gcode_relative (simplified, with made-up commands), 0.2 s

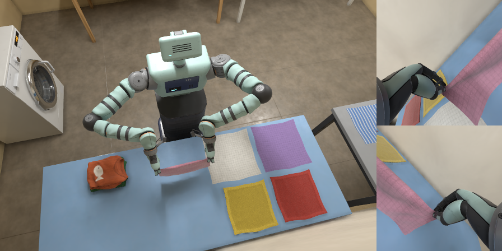R 518 -214 1002, 15 0 -99, 99 0 15, 0, tips 13 38 102, 16 48 104, 4 45 103. L 518 54 1002, 15 0 -99, -99 0 -15, 0, tips 13 -38 102, 18 -46 104, 3 -42 103. Base. Camera 832 -131 2147, -42 10 -90, 22 98 0

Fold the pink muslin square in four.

T1 G91 G1 X-20.1 Y-9.0 Z-2.3 A0.1 B1.1 C0.1 S0.0
T2 G91 G1 X-20.0 Y-9.1 Z-1.0 A0.0 B1.2 C0.0 S0.0
